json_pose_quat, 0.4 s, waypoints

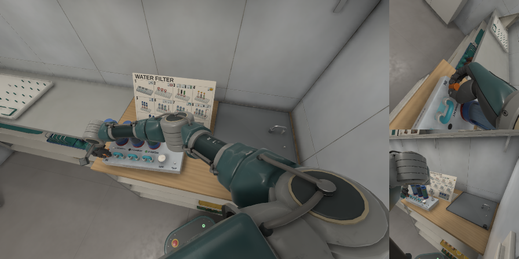R 579 199 71, -4 -19 -98, 57 80 -18, 13, tips 14 34 123, 24 58 124, 4 66 125, -10 43 56, -22 42 51. Base. Head -27 56. Camera 118 -33 738, 50 -25 -83, -45 -89 0
{"arm": {"position": [0.579, 0.199, 0.071], "rotation": [0.008, 0.299, 0.949, -0.096], "gripper": 0.013, "thumb": [0.014, 0.034, 0.123], "index": [0.024, 0.058, 0.124], "middle": [0.004, 0.066, 0.125], "ring": [-0.010, 0.043, 0.056], "little": [-0.022, 0.042, 0.051]}, "base": [0.000, 0.000, 0.000], "head": [-0.469, 0.973]}

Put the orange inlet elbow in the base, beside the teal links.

{"arm": {"position": [0.580, 0.199, 0.088], "rotation": [0.009, 0.301, 0.952, -0.054], "gripper": 0.020, "thumb": [0.014, 0.031, 0.123], "index": [0.024, 0.063, 0.124], "middle": [0.004, 0.069, 0.125]}, "head": [-0.468, 0.972]}
